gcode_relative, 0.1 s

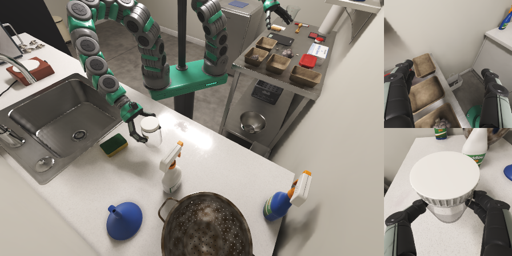R 541 -380 80, 70 42 -57, 52 -85 1, 67, tips 0 -43 145, 12 41 147, -12 42 147. L 233 474 293, 84 9 -53, 5 -99 -10, 126, tips 0 75 145, 12 -74 147, -12 -74 147. Camera 996 -427 659, -56 29 -78, 41 91 5

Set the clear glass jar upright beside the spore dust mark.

T1 G91 G1 X-15.0 Y13.7 Z-0.4 A0.1 B0.0 C3.6 S52.2
